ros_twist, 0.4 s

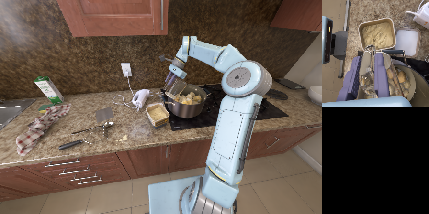R 558 53 1221, -15 54 -83, 95 32 4, 22. Base. Head -9 41. Camera 23 172 1505, 74 -11 -66, -15 -99 0

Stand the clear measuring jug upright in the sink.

twist: {linear: {x: -0.075, y: 0.033, z: -0.036}, angular: {x: -0.59, y: -0.24, z: 0.21}}
gripper: {position: 0.000}
cmd_vel: {linear: {x: 0.000, y: 0.000}, angular: {z: 0.000}}
head: {pan: 0.00, tilt: 0.00}
